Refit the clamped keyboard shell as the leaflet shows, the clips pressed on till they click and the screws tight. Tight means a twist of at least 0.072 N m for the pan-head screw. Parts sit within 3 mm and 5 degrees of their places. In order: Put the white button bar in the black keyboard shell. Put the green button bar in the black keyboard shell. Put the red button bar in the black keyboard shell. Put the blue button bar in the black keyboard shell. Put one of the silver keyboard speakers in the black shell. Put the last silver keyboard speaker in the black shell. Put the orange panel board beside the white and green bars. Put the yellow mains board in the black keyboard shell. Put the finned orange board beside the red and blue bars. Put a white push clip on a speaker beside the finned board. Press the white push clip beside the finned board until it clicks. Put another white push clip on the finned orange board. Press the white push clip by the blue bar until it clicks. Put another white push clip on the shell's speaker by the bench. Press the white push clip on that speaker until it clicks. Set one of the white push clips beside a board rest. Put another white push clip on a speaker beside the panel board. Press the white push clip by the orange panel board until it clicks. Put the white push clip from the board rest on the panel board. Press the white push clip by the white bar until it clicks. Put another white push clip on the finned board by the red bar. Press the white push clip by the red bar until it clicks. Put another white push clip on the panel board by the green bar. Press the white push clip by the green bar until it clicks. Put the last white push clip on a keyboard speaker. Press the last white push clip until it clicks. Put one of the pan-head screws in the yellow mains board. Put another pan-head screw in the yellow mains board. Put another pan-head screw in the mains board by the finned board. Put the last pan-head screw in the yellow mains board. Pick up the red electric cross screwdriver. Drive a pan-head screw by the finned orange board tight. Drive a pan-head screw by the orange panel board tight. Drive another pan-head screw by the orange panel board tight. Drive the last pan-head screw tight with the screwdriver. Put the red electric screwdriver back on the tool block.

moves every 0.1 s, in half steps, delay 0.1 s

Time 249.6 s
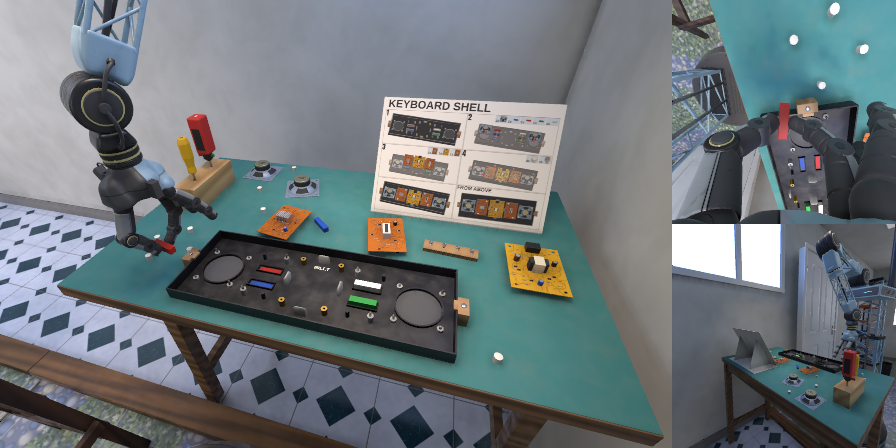C537 R409604382500600500546500589010t500482676i530612667m500515678r470612667e450429408

R604500503500486497500e557478469
R603504505498488499500e555482468
R604508503500488500500e552488468
R601518503501488498500e553502471
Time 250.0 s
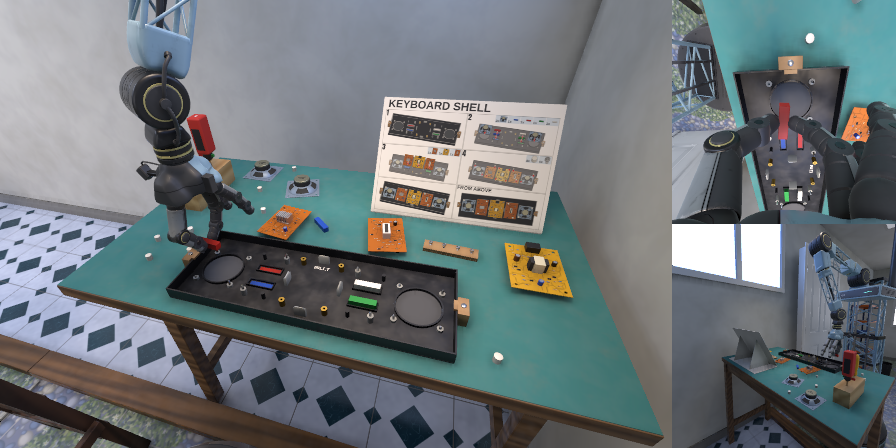C537 R431605383500600500536500593010t500482676i530612667m500515678r470612667e463425400

R596528504501488498500e553512474
R583542504500492500500
R568552502500494500500
R540550502
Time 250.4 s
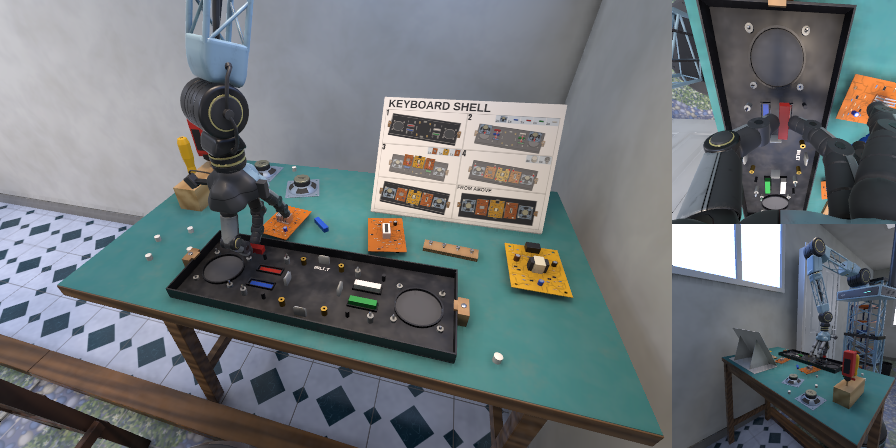C537 R451612383500600500529500596010t500482676i530612667m500515678r470612667e474431395

R514542502
R502524501
hold
hold
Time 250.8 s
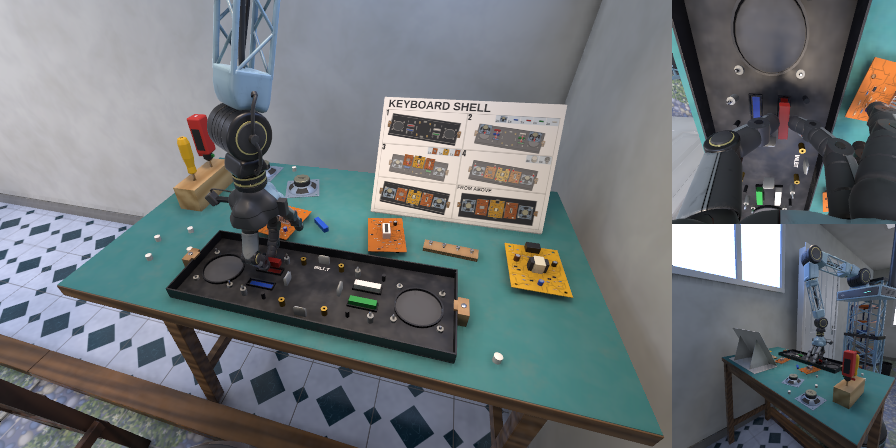C537 R455620384500600501528499596010t500482676i530611667m500515678r470612667e475437396

hold
R498508499
R498518499500502500500
R498520499
